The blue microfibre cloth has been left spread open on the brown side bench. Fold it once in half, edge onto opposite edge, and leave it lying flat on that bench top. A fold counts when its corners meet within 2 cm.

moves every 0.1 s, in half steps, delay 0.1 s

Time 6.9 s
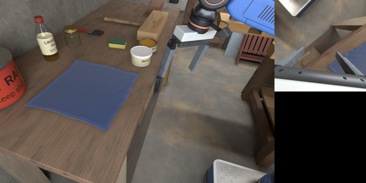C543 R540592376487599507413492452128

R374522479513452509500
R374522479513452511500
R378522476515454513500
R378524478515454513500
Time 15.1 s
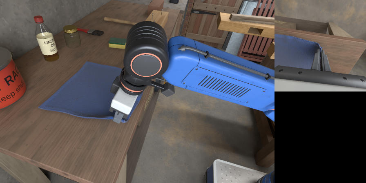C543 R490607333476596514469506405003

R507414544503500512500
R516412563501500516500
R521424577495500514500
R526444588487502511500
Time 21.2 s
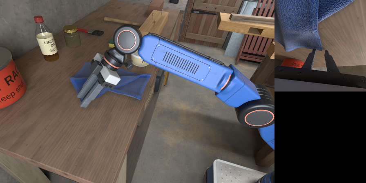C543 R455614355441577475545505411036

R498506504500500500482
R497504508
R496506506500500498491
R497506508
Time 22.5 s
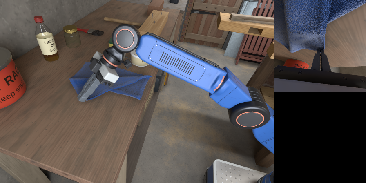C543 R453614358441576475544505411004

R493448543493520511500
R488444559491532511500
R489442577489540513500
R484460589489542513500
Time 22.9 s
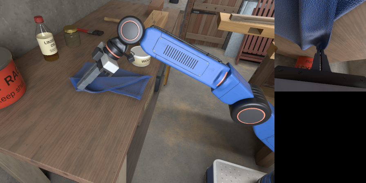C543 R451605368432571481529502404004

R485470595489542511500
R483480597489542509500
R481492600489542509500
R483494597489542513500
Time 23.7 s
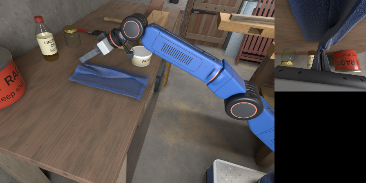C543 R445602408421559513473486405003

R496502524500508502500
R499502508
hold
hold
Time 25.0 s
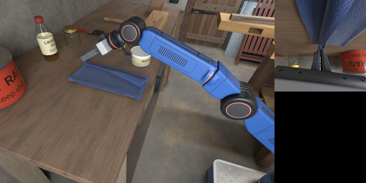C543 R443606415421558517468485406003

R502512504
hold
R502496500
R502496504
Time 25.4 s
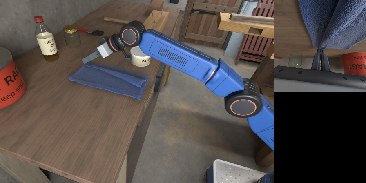C543 R443610417421558517468485406003

R505496510
R507494514
R509490519
R511486519
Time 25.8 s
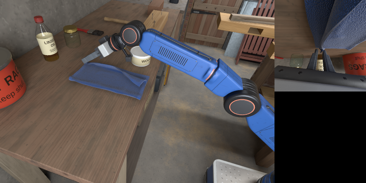C543 R444610419421559517468485406018

R515470509
R522454492500500496508
R536446475499498492500
R548454465499498486511
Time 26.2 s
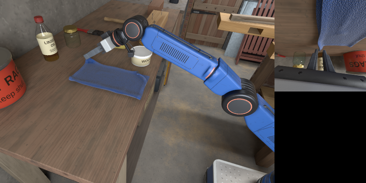C543 R447604421421559517468485406018

R553456460501498488500
R542482465501500488500
R530482476
R511498489500500496500
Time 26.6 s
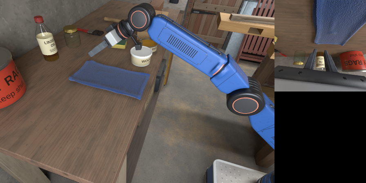C543 R456597415426565516468488406029

hold
hold
R521474488500500500518
R545454479500500500540
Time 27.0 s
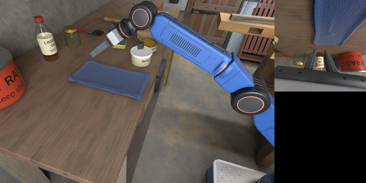C543 R457597414427567516468488406029

R570432469
R578436466
R572446469
R558460474
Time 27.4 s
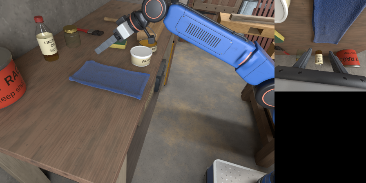C543 R469587409427566516468488406069

R535478484
hold
hold
hold
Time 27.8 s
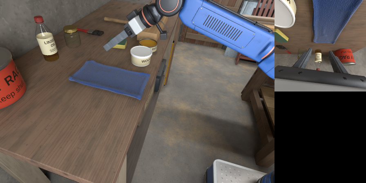C543 R477582405427566516468488406069

hold
hold
hold
hold
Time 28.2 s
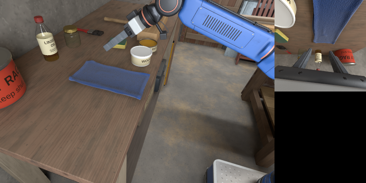C543 R477582406427567516468488406069

hold
hold
hold
hold
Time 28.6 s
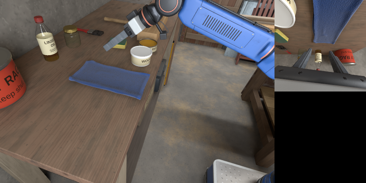C543 R477582406427567516468488406069

done
